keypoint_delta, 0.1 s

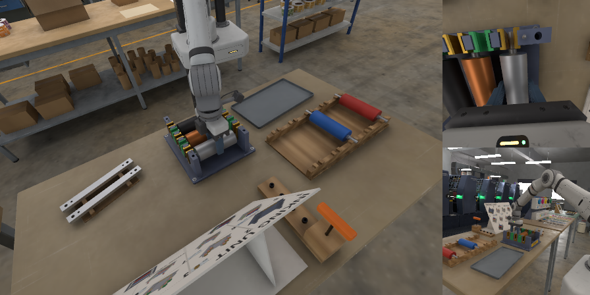R -66 498 476, -1 100 1, 52 1 -85, 47. Base. Camera 552, -7 73 68, 100 9 0

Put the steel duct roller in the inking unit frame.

R501499501491500513507501487
